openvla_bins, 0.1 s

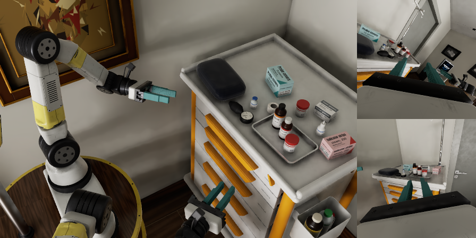R 145 213 1145, 58 -53 61, 81 29 -51, 26. L -34 -84 1400, 93 23 -27, -34 36 -87, 60. Camera 2157, -2 -69 -72

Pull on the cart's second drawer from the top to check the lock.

138 132 143 124 137 129 61 135 140 140 114 129 132 140
